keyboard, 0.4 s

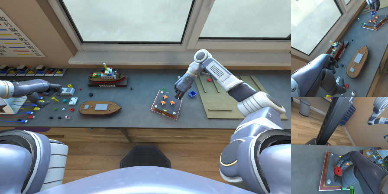R 222 530 348, 0 100 0, -70 0 -71, 23, tips 14 26 124, 24 64 125, 6 64 125, -10 43 56, -22 42 51. L -418 400 241, 1 100 0, -48 0 -88, 21, tips 17 -22 107, 17 -72 108, 6 -43 74, -10 -40 66, -21 -39 60. Base. Head 0 57. Camera 631, 0 84 54, 100 0 0

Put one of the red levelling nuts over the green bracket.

R> x15 B 8 60 0.0
